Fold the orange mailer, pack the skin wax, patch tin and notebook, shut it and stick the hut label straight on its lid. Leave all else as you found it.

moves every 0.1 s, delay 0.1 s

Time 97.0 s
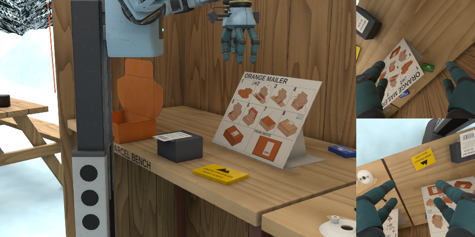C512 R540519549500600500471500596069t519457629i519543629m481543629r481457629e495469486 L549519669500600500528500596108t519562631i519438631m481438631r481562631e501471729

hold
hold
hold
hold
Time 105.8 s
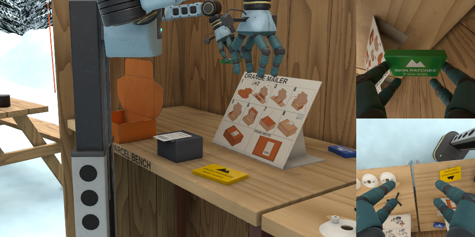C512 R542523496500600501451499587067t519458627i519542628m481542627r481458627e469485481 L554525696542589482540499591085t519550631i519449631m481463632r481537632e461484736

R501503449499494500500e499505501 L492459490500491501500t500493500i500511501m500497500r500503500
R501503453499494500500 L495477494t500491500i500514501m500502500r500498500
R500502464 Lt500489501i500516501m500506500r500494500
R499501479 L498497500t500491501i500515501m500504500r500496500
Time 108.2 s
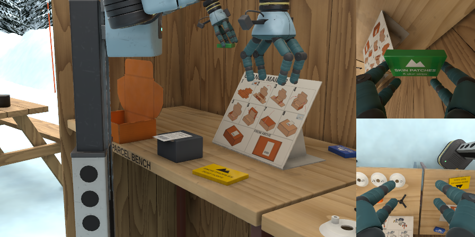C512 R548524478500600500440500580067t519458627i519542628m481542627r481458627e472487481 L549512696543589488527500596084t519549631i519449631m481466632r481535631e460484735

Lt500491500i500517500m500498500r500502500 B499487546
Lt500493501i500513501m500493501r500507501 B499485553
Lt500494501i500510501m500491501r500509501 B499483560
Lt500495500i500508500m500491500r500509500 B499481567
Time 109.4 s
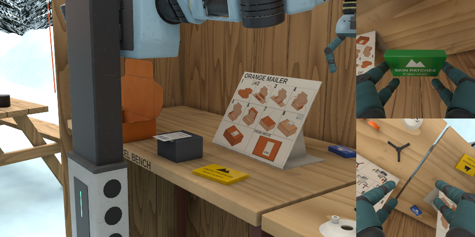C512 R609524531500600500406500533067t519458627i519542628m481542627r481458627e543486489 L488512711543589514469500595085t519550631i519449631m481462631r481539632e394484696

Lt500494501i500510501m500497500r500503500 B500477585
Lt500495501i500509501m500495500r500505500 B499477583
Lt500495501i500508501m500495500r500506500 B499478580
Lt500494501i500510501m500499500r500502500 B499479576
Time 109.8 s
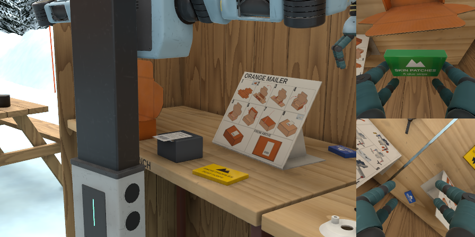C512 R624524561500600500400500509067t519458627i519542628m481542627r481458627e569486505 L463512706538589524447500585085t519551631i519449631m481459632r481541632e375484670

Lt500492501i500513501m500503500r500497500 B499481570
Lt500490500i500517501m500507500r500493500 B499482564
Lt500489500i500518500m500508500r500492500 B499484558
B499486551
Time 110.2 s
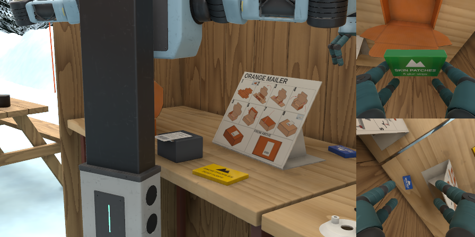C512 R630524587500600500401500489067t519458627i519542628m481542627r481458627e588486522 L444512698533589531431500573085t519550631i519449631m481462632r481539632e364484644

Lt500491501i500516501m500501500r500499500 B499488543
Lt500493501i500512501m500496500r500504500 B499490535
Lt500494501i500510501m500493500r500507500 B499492527
Lt500495501i500509501m500493500r500507500 B500495518
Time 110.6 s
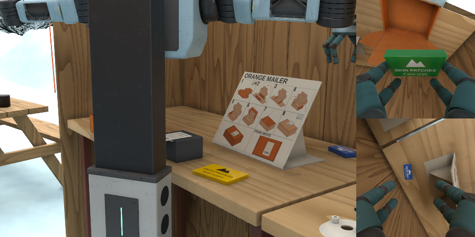C512 R631524603500600500403500478067t519458627i519542628m481542627r481458627e598486535 L433512692529589535423500564085t519550631i519449631m481464632r481537632e360484627

R499499499 Lt500493501i500511501m500497500r500502500 B500498509
Lt500492501i500513501m500501500r500498500
Lt500489501i500516501m500506500r500494500
Li500518501m500507500r500493500
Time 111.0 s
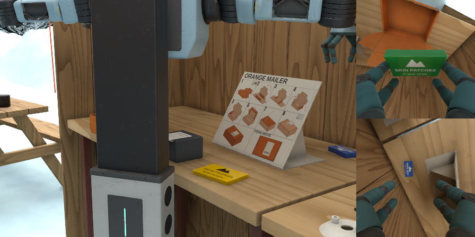C512 R631524607500600500403500475067t519458627i519542628m481542627r481458627e600486539 L431512691528589535422500562085t519550631i519449631m481460632r481540632e359484623

Lt500489500
hold
Li500517500m500501500r500499500
Lt500491501i500515501m500498500r500502500
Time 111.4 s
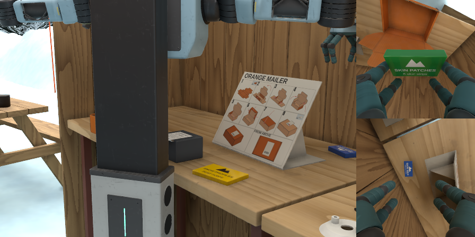C512 R631524607500600500403500475067t519458627i519542628m481542627r481458627e600486539 L431512690528589535422500562084t519550631i519449631m481466632r481534632e359484623

Lt500493501i500512501m500495500r500505500
Lt500495501i500510501m500493500r500507500
hold
Lt500492501i500512501m500499500r500501500
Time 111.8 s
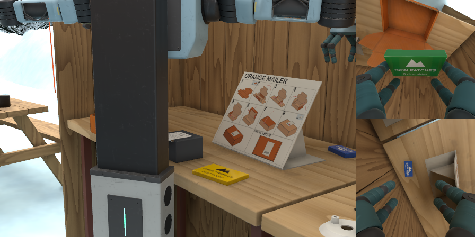C512 R631524607500600500403500475067t519458627i519542628m481542627r481458627e600486539 L431512691528589535422500562085t519551631i519449631m481461632r481539632e359484623

Lt500490501i500516501m500504500r500496500
Lt500488501i500519501m500507500r500493500
R503509502 Lt500489500i500519500
R508521507
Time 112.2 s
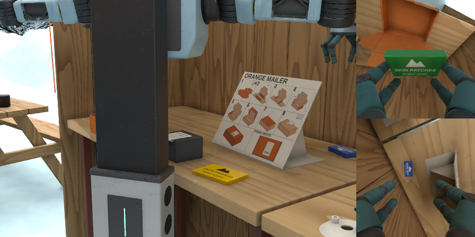C512 R631524607500600500403500475067t519458627i519542628m481542627r481458627e600486539 L431512691528589535422500562084t519550631i519449631m481464632r481536632e359484623

R514537512 Li500518500
R518548516 Lt500490501i500516501m500499500r500501500
R518555517500499499500 Lt500492501i500513501m500496500r500504500
R516559515 Lt500493501i500511501m500493500r500507500
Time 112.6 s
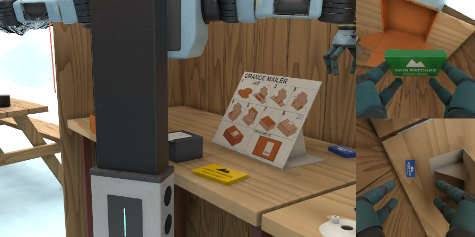C512 R636536611499600500403499475067t519458627i519542628m481542627r481458627e601485542 L431512691528589535422500562085t519550631i519449631m481466632r481534632e359484623

R511560510 Li500510501
R507561504 Li500512501m500497500r500503500
R503561501 Lt500491501i500514501m500501500r500499500
R501561500 Lm500503500r500497500
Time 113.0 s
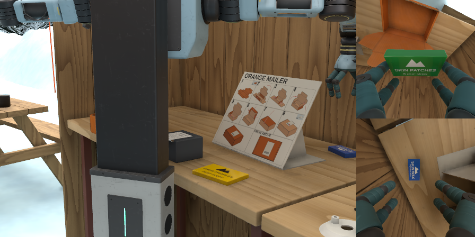C512 R639556615500600499403499474067t519458627i519542628m481542627r481458627e604482549 L431512691528589535422500562085t519550631i519449631m481460632r481540632e359484623

R501560500
R501560500e503510527 Li500515501
R500557499
R500552499 Lm500501500r500499500
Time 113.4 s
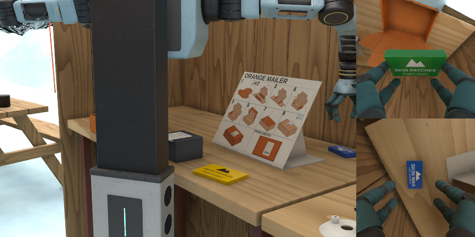C512 R640576615500600500403500474067t519458627i519542628m481542627r481458627e605483557 L431512691528589535422500562085t519550631i519449631m481463632r481537632e359484623

R499537499
R500521499 Lt500490501i500516501m500501500r500499500
hold
R499501499
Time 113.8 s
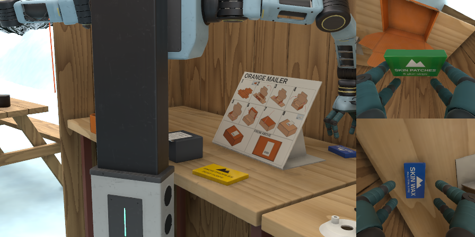C512 R640588615500600500403500475067t519458627i519542628m481542627r481458627e605487564 L431512691528589535422500562085t519550631i519449631m481463632r481537632e359484623

Lm500502500r500498500
Li500517501
R500504500
R501517501 Lt500489500
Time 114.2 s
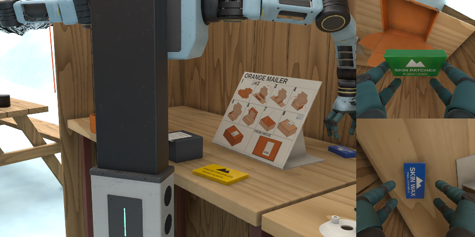C512 R640589615500600500403500475067t519458627i519542628m481542627r481458627e605487565 L431512691528589535422500562084t519550631i519449631m481465632r481535632e359484623

R501531502e497519520 Li500518500m500502499r500498499
R500540502
R499538501 Lt500491501i500516501m500499500r500501500
R499526499 Lt500493501i500513501m500495501r500505501
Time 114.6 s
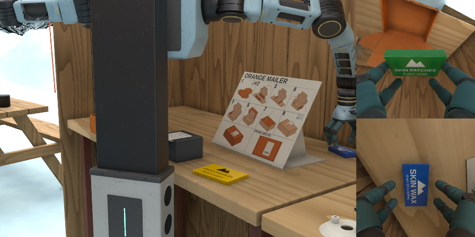C512 R641598616500600500403500474067t519458627i519542628m481542627r481458627e604492570 L431512691528589535422500562084t519550631i519449631m481467631r481534631e359484623

R499512499 Lt500494501i500510501m500492501r500508501
Lm500494500r500506500
Lt500492501i500513501m500499500r500501500
Lt500490500i500516500m500504499r500496499
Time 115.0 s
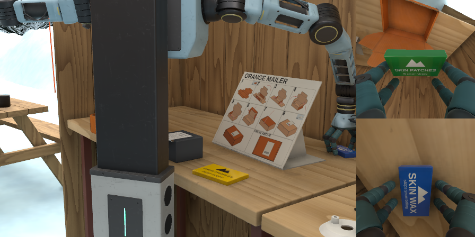C512 R641603616500600500403500474067t519458627i519542628m481542627r481458627e603496573 L431512691528589535422500562085t519550631i519449631m481460632r481540632e359484623

Rt500501498i500499497m500499497r500502497 Lt500489500i500518500m500506499r500494499
Rt500506492i500495492m500495492r500506492 Li500517501m500505500
R500501499t500506492i500495492m500495492r500506492 Lt500491500i500514500m500500501r500500501
R499502499t500506492i500495492m500494492r500505492 Lt500494501i500511501m500495501r500505501
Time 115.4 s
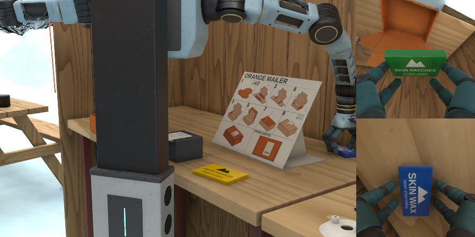C512 R641603616500600500403500475060t519462623i519539623m481539623r481462623e603496573 L431512691528589535422500562084t519550631i519449631m481465631r481535631e359484623

R499504499t500506494i500494494m500494494r500506494 Lt500495501i500509501m500493500r500507500
R499505499t500507494i500493494m500493494r500506494 Lt500496501i500508501m500493500r500507500
R499506499t500506495i500493495m500494495r500506495
R500505499t500501500i500499500m500499500r500501500 Lt500493501i500510501m500499500r500501500
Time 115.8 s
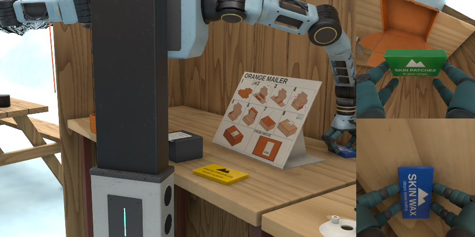C512 R640605616500600500403500475047t519469615i519533616m481532616r481468616e603497574 L431512691528589535422500562086t519551631i519449631m481458632r481542632e359484623

Rt500503500i500494499m500494499r500506499 Lt500491501i500513501m500504500r500496500
R500504499t500506499i500488497m500488497r500511498 Lt500488500i500519500m500510499r500490499
Rt500509497i500486496m500486496r500514496
Lt500490501i500517501m500504500r500496500
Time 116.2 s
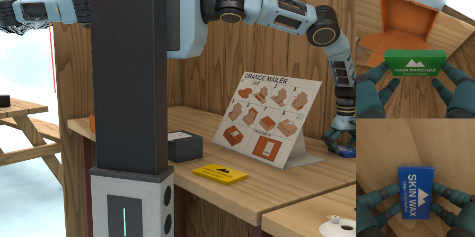C512 R640605616500600500403501475047t519469615i519532616m481532616r481469616e603498574 L430512690528589535422500562084t519550631i519449631m481463632r481537631e359483623

Rt500508498 Lt500492501i500514501m500497501r500502501
Lt500494501i500510501m500493501r500507501
Lt500495501i500509501m500493500r500507500
Rt500505499i500491498m500491498r500508498 Lt500494501i500510501m500496500r500504500
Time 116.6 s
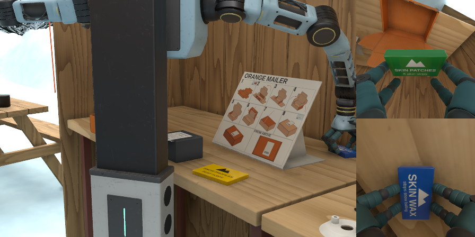C512 R641605616500600500403500475046t519469615i519532616m481532616r481469616e603498574 L430512691528589535422500562085t519550631i519449631m481462632r481539632e359483623

R500503499t500501500i500498500m500498500r500502500 Lt500493501i500512501m500500499r500500499
R500502499t500497502i500503502m500503502r500497502 Lt500490501i500516501m500505500r500495500
Rt500494505i500505505m500506505r500494505 Lt500488500i500519500m500508499r500492499
Ri500505505r500495505 Lr500493500
Rt500496504i500503503r500497503 Lt500489500m500504500r500496500
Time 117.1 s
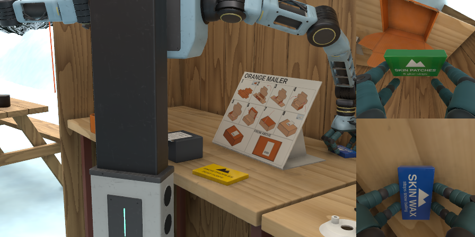C512 R641605616500600500403500475052t519466617i519535618m481535618r481466618e603498575 L430512691528589535422500562084t519550631i519449631m481463632r481537632e359484623

Lt500491500i500516500m500499500r500501500
Rr500499500 Lt500493501i500512501m500494501r500506501
Ri500502500 Lt500495501i500509501m500492500r500508500
R499500499 Li500508501m500492500r500508500
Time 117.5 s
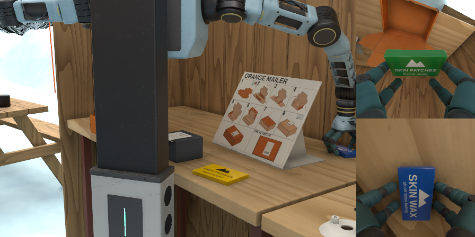C512 R641605616500600500403500475059t519462621i519537621m481538621r481463621e603498574 L430512691528589535422500562085t519550631i519449631m481465632r481535632e359484623

Rt500502497i500498497m500497497r500502497 Li500509501m500495500r500505500
Rt500507494i500493494m500493494r500507494 Lt500492501i500512501m500501500r500499500
R499501499t500507494i500492494m500493494r500507494 Lt500491501i500515501m500505500r500495500
Rt500507494i500493494m500493494r500507494
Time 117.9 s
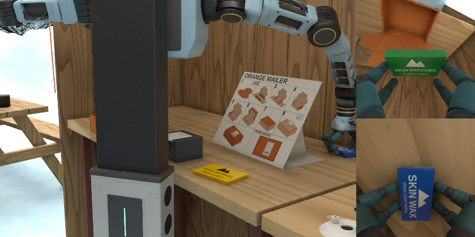C512 R641606616500600500403500475054t519465618i519535618m481535618r481465618e603498574 L431512691528589535422500562085t519550631i519449631m481458632r481542632e359484623

R499501500t500501500i500499500m500499500r500501500
Rt500503500i500494499m500494499r500506499
Rt500506499i500488497m500489497r500511497
R500500499t500509498i500486496m500486496r500514496 Lt500491500m500501500
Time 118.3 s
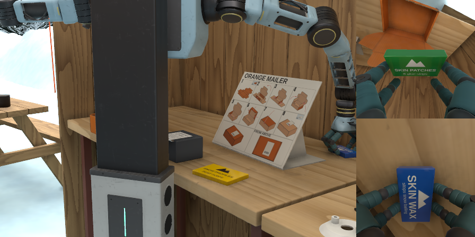C512 R640606616500600500403500475048t519468616i519533616m481532616r481468616e603498575 L431512691528589535422500562085t519550631i519449631m481463632r481537632e359484623

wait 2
Lt500492501i500513501m500498500r500502500
R499497499 Lt500495501i500509501m500495500r500505500
R499487499 Lt500496501i500508501m500493500r500507500
R498474499 Lm500495500r500505500
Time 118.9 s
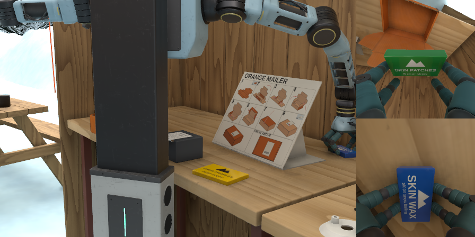C512 R640606616500600500403500475046t519469616i519532616m481531616r481469616e603498575 L431512691528589535422500562085t519551631i519449631m481461632r481540632e359484623

R498463498 Lt500492501i500512501m500501500r500499500
R497453498 Lt500489501i500516501m500507500r500493500
R496444498 Lt500487500i500520500m500511499r500489499
R496435499 Lt500488500m500508499
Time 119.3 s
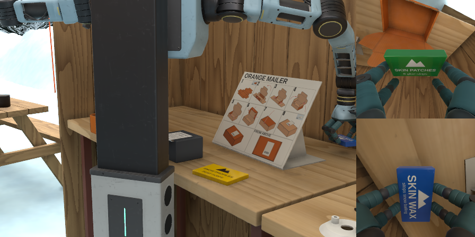C512 R640594616501600500403501475046t519469616i519532616m481531616r481469616e605492568 L431512691528589535422500562085t519550631i519449631m481461632r481539632e359484623

R496426500 Lt500489501i500518501m500503500r500496500
R496419501 Lt500492501i500515501m500498501r500503501
R496414500 Lt500494501i500512501m500493501r500507501
R495413500
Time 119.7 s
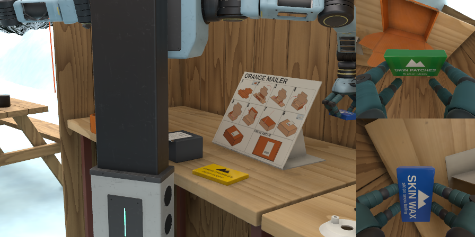C512 R639570616501600501403501475046t519469616i519532616m481531616r481469616e605485555 L431512691528589535422500562085t519550631i519449631m481465632r481535632e359484623

R495413500 Lt500492501i500514501m500498500r500502500
R493414501 Lt500490500i500516500m500503499r500497499
R485415502499501501500 Lt500488500i500518500m500506499r500495499
R472422503499503501500 Lt500489500
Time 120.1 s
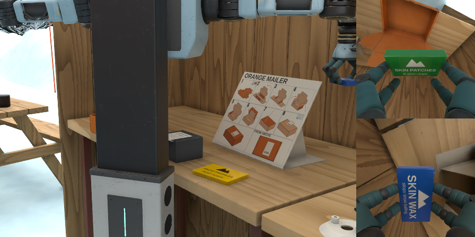C512 R637541616501600501403501475046t519469616i519532616m481531616r481469616e603482548 L431512690528589535422500562085t519550631i519449631m481463632r481537632e359484623

R451439506499506501500 Lt500491501i500515501m500500501r500500501
R431458509499509501500 Lt500493501i500512501m500495501r500505501
R417476511500511501500 Lt500495501i500510501m500492500r500507500
R410487512500512501500 Li500509501r500506500
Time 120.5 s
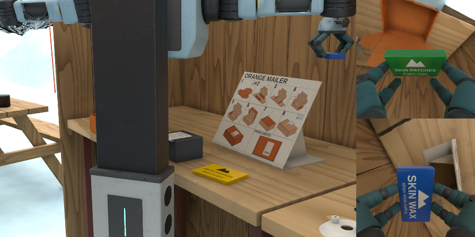C512 R622522619501600500402501482046t519469616i519532616m481531616r481469616e603480545 L431512691528589535422500562085t519550631i519449631m481463632r481537632e359483623

R408492513500512502500 Lt500493501i500510501m500497500r500503500
R407494515499513502500 Lt500491501i500514501m500502500r500498500
R408495519499514502500 Lt500490501i500516501m500506500r500494500
R409496525500514502500e508482550 Le499500500
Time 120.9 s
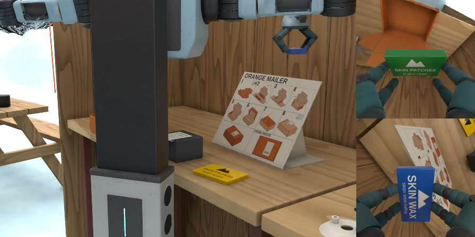C512 R592519623502600500400502496046t519469616i519532616m481531616r481469616e603480548 L431512690528589535422500562085t519550631i519449631m481460632r481540632e359483623

R411498531500515502500e505475563 Lt500490500
R413498535500515502500e499470573
R415499538500516502500e490471582
R416499540500516502500e480473586 Lt500492501i500514501m500498500r500502500
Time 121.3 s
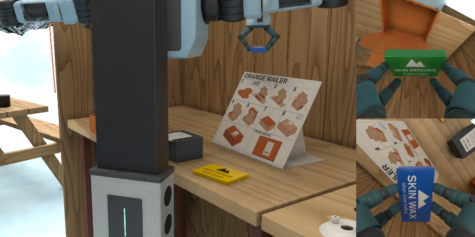C512 R564518633502600500401502513046t519469616i519532616m481531616r481469616e605473567 L431512691528589535422500562084t519550631i519449631m481465632r481536632e359484623

R416500542500516502500e470476587 Lt500494501i500511501m500495500r500505500
R416500542500516502500e460480584 Lt500496501i500509501m500493500r500507500
R415500542501516502500e451483579 Lt500495501m500495500
R415500542501516502500e442486573 Lt500492501i500512501m500499500r500500499
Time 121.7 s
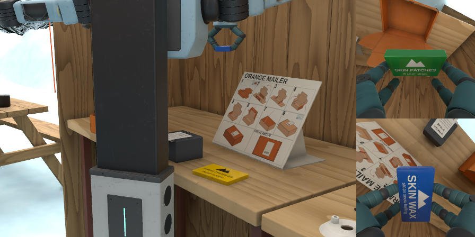C512 R537518647502600499405502531046t519469616i519532616m481531616r481469616e596464595 L430512691528589535422500562085t519551631i519449631m481460632r481540632e359484623

R415500542501516502500 Lt500489501i500517501m500506500r500494500
R416500542501516502500 Lt500487500i500520500m500510499r500490499
R418500541501516502500 Lt500488500r500492500
R424500538501515501500e426501540 Li500519500m500504500r500496500
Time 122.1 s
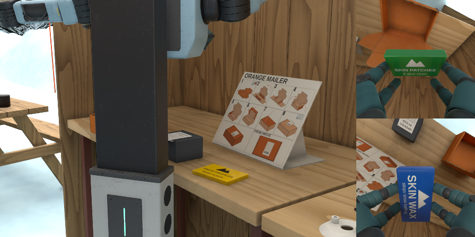C512 R510518662501600499412502548046t519469616i519532616m481531616r481469616e576460618 L430512691528589535422500562084t519550631i519449631m481465631r481535631e359484623

R435500532501513501500e434503529 Lt500491500i500517500m500498500r500502500
R450500523502510501500e447502519 Lt500493501i500513501m500494501r500506501
R470500513e468502510 Lt500494501i500510501m500492501r500508501
Lt500495501i500508501m500492500r500508500
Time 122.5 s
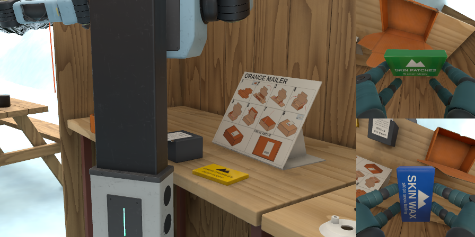C512 R489518672501600499420502560046t519469616i519532616m481531616r481469616e554461629 L430512691528589535422500562085t519551631i519449631m481464632r481536632e359484623

R496500500 Li500509501m500495500r500505500
Lt500491501i500513501m500501500r500499500
R499500498500500501500 Lt500489501i500516501m500506500r500494500
Lt500489500i500518500m500507499r500493499
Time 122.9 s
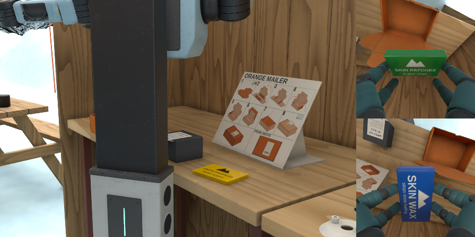C512 R487518673501600500421500561046t519469616i519532616m481531616r481469616e550461630 L430512691528589535422500562085t519550631i519449631m481460632r481541632e359484623

B499503499
Lt500491500i500517501m500502500r500498500 B498509496
Lt500492501i500514501m500498501r500502501 B497517492
Lt500494501i500511501m500494501r500506501 B495525488
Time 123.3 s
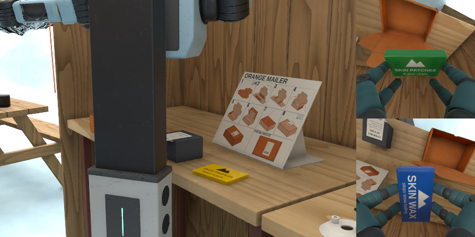C512 R486519673500600500421500561046t519469616i519532616m481531616r481469616e549461630 L430512691528589535422500563084t519550631i519449631m481465631r481535632e358484623

Lt500495501i500509501m500493500r500508500 B493533484
Lr500506500 B492540481
R498499499 Lt500493501i500511501m500499500r500501500 B491546479
Lt500491501i500514501m500504500r500496500 B491550476
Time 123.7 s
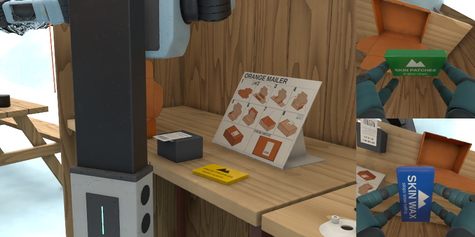C512 R476518675500600500424500565046t519469616i519532616m481531616r481469616e539461628 L421512695530589534425500566085t519551631i519449631m481459632r481542632e348484630

Lt500489501i500518501m500507500r500492500 B490554474
Lt500489500r500493499 B489558473
B489560472
Li500517501m500501500r500499500 B489560471
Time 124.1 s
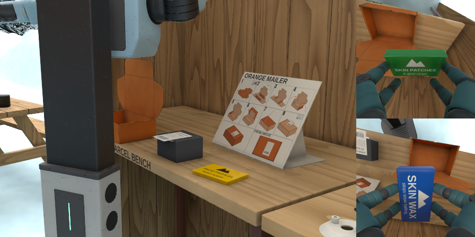C512 R461519679500600500429500571046t519469616i519532616m481531616r481469616e521461628 L408512703532589531430500572084t519550631i519449631m481465632r481535632e331484643

Lt500492501i500514501m500498500r500503500 B489559472
Lt500494501i500511501m500495500r500506500 B489557473
Lt500495501i500509501m500493500r500507500 B490554475
B491550476
